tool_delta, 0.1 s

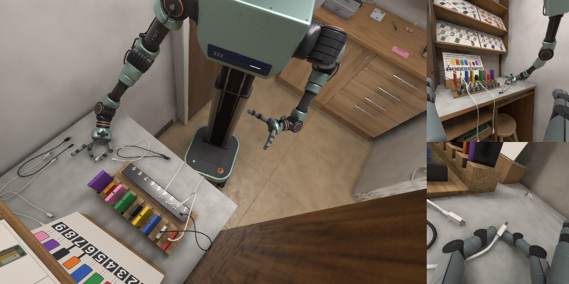R -437 973 346, -7 41 -91, -88 -45 -14, 52, tips 0 -10 140, 12 104 128, -12 14 145. L 297 801 466, -94 -20 -27, -29 5 96, 126, tips 0 96 132, 12 -103 128, -12 -103 128. Base. Camera 1848, 11 90 43, 99 -12 0

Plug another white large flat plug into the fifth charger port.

R498496500500500499508t500488508i500500500m500492496 L500500500t500500500i500500500m500500500 B500500500
